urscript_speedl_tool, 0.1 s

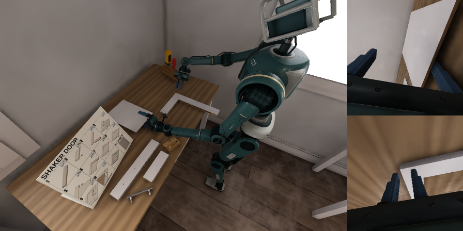R 60 856 1044, -20 91 -36, 87 0 -49, 24. L -191 852 705, -83 14 53, 12 99 -8, 109. Base. Camera 1719, 2 75 66, 100 -2 0

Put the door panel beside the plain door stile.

speedl(in_tool([0.000, 0.000, 0.000, 0.00, 0.00, 0.00]), a=5) # right
rq_move(199) # right
speedl(in_tool([-0.002, -0.004, 0.053, 0.03, 0.00, 0.03]), a=5) # left
rq_move(1) # left
set_base([0.000, 0.000, 0.00])
